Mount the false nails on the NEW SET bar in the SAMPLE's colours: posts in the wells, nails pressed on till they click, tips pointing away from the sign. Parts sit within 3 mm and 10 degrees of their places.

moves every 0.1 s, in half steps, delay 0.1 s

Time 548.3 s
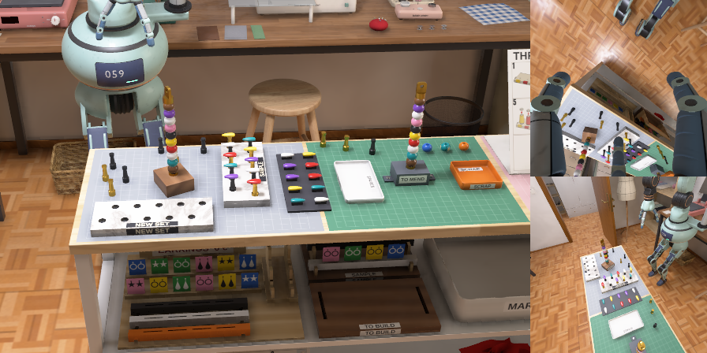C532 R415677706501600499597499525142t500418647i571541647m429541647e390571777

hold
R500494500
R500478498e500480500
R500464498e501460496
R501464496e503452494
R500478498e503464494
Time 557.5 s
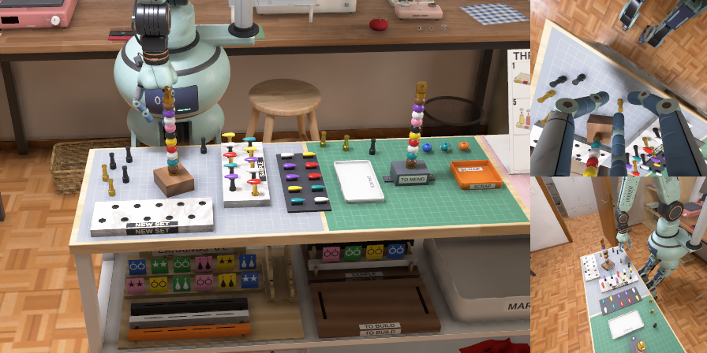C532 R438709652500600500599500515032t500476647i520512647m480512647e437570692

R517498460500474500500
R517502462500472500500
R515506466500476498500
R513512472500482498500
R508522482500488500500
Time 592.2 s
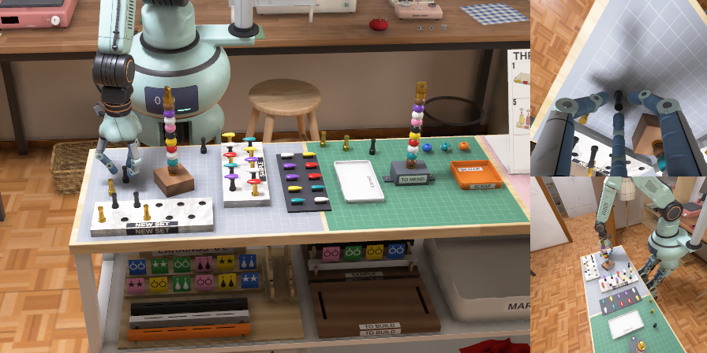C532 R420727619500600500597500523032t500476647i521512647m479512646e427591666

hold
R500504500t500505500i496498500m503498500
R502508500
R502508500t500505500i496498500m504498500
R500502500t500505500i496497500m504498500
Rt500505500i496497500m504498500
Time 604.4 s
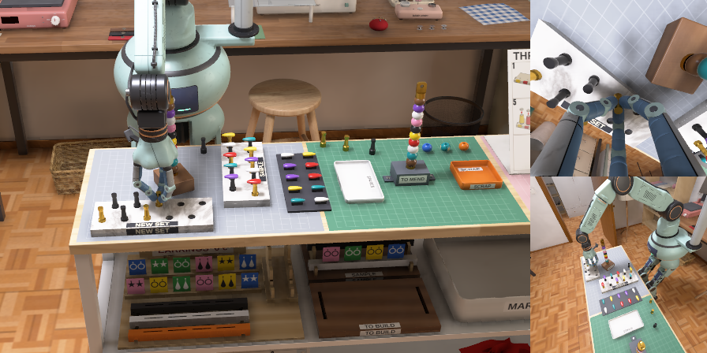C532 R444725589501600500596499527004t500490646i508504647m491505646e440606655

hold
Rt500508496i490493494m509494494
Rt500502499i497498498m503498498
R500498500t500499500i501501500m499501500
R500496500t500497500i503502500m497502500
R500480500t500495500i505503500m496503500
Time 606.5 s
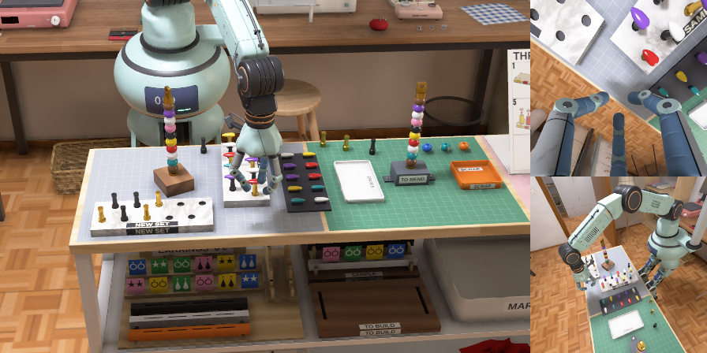C532 R504711584499600500596501527032t500476647i521512647m480512646e469616656

R579498568
R576500576
R572500578
R572500580
R572498580
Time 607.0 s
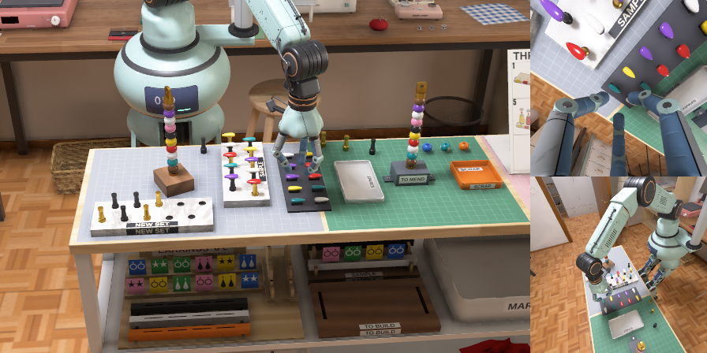C532 R525711604500600500596500527032t500476647i521512647m480512646e479608666

R572500580
R570500577
R572500580
R572500580
R572500578500500500500
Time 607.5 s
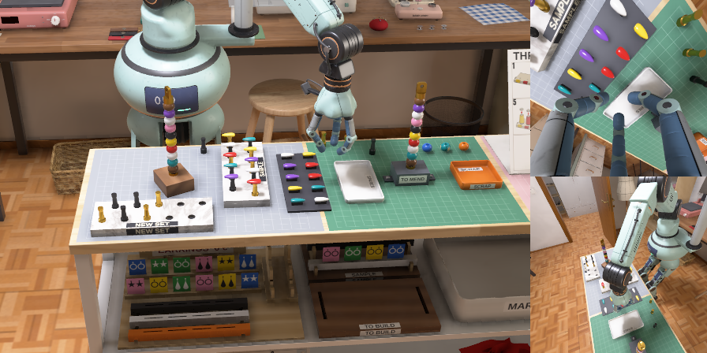C532 R545711627500600500596500527032t500476646i521512647m480512646e489605676

R570500577
R570502577
R570506575
R567514571
R555528559
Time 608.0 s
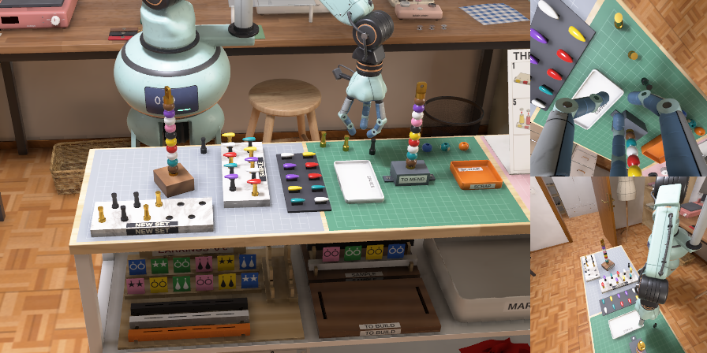C532 R565712648499600500596501527032t500476646i521512647m480512646e500607686

R541542545
R524548524
R510548510
R502538504
R500526500
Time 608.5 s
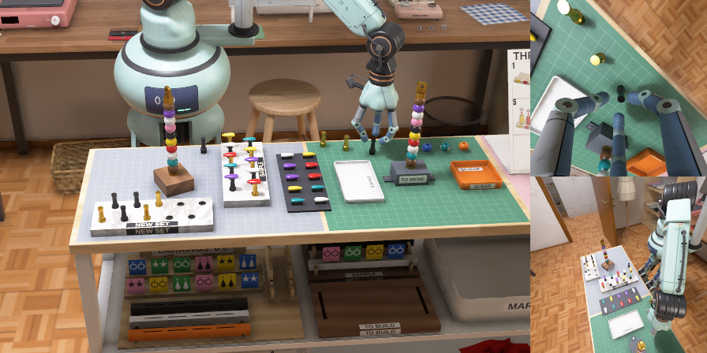C532 R571724654500600500596500527032t500476646i521512647m480512646e506615688

R500518500
R500512500
hold
hold
hold
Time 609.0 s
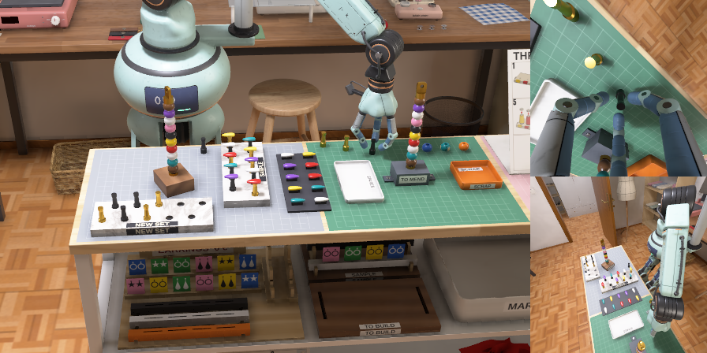C532 R571727655500600500596500527032t500476646i521512647m480512646e507616687

R500502504t500505500i496498500m503498500
R500504508
R500502506t500505500i496497500m503498500
Rt500505500i496497500m503498500
Rt500505500i496497500m503498500
Rt500505500i495498500m503498500
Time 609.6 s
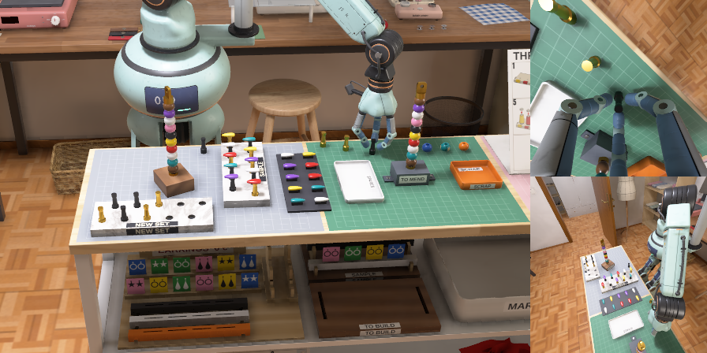C532 R571727656500600500596500527020t500483647i516509647m483510646e507616688

Rt500505500i495498500m504498500
Rt500505500i495498500m504498500
Rt500505500i495497500m504498500
Rt500505500i495497500m504498500
Rt500499500i500499499m504498500
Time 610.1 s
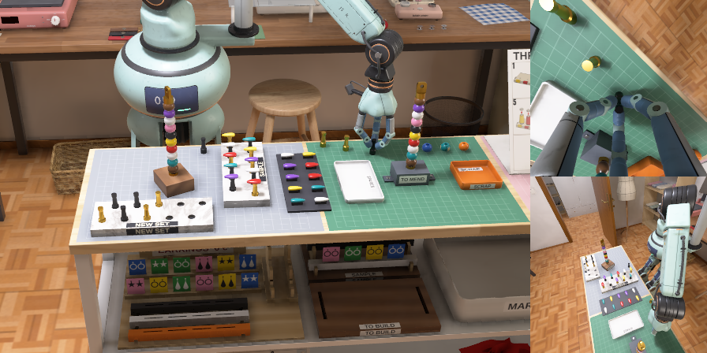C532 R571727656500600500596500527007t500490647i510506647m488507647e507616688

Rt500503498i495496497m504497498
R500498500t500510494i487492491m511493493
R500480500t500513493i484492490m513492491
R498456498
R490432492500498500500
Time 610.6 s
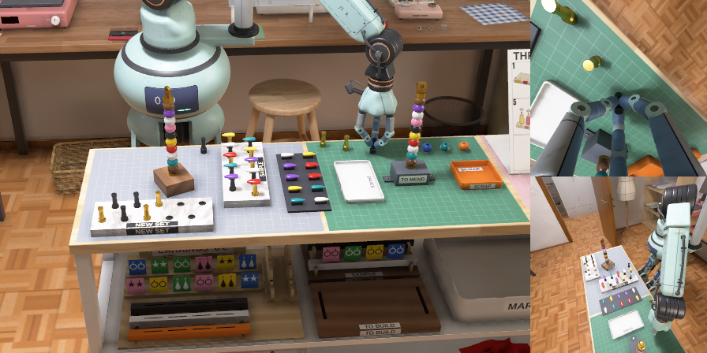C532 R571724656500600500596500527004t500491646i508504646m490506646e505613688

R478418484
R459420469500498500500
R441432457500496500500
R429452447502496502500
R421468440502496502500
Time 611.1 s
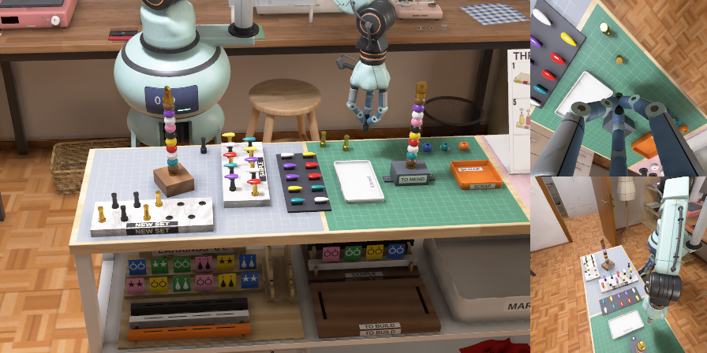C532 R560704648500600500596500529004t500491646i508505646m490506646e494599686

R417476438500496500500
R413478436500496500500
R415478436500496502500
R413478436500496502500
R415480436500494500500
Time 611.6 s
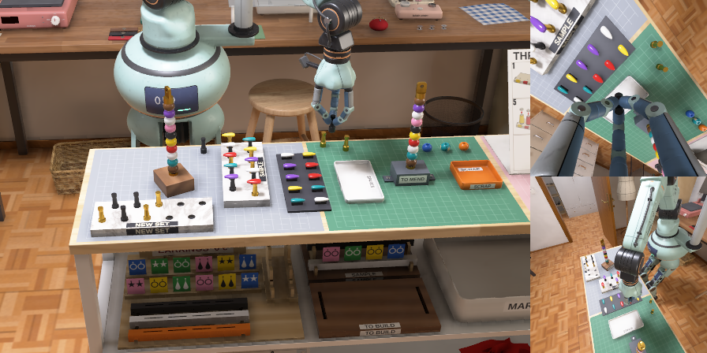C532 R537698630500600500594500533004t500491646i508505646m490506646e480592680

R415480436500494500500
R415478436500496502500
R415478436498496502500
R413480438498496502500i486493492
R413480440500494500500
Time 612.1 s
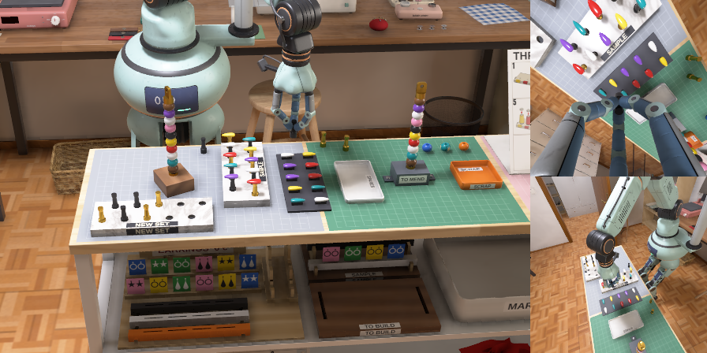C532 R513692612500600500593500538004t500491646i508505646m490506646e468590675

R411480440500494500500
R407482444500496500500
R405486450500496502500
R403488456500496502500
R401492466500496500500
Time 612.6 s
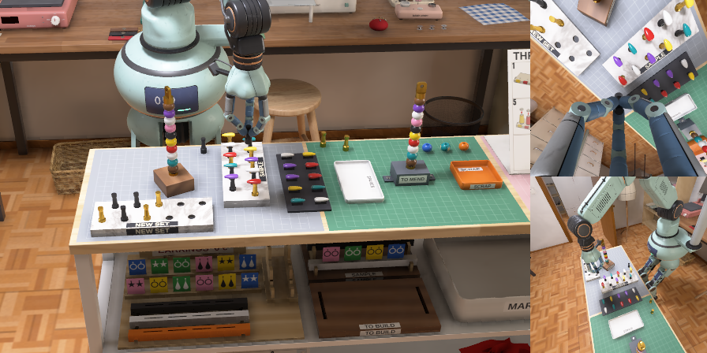C532 R487687597500600500591500542004t500491646i508505646m490506646e456590670

R401498474500496500500
R404512480498496502500
R418530486498496502500
R434554491500496500500
R450576493
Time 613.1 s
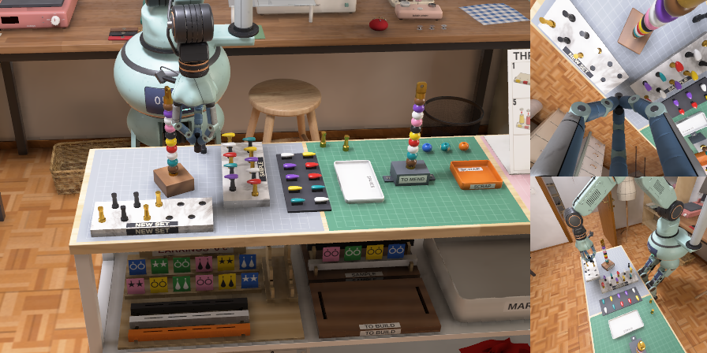C532 R462691591500600500589500546004t500491646i508505646m490506646e446591666

R466592495500498502500
R482594498500496502500i485493491m514492491
R494582500t500513493i483491489m515491489
R498562502t500514492i481490488m517489488
R500542502498500500500t500513493i483491489m515491490
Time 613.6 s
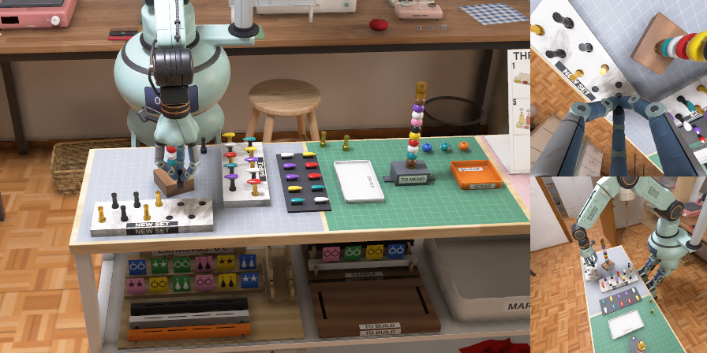C532 R456714590500600501588500548004t500492646i508505646m490506645e445601658

R500528500t500510495i486493492m512492493
R500516500
R500510500m513492492
hold
hold
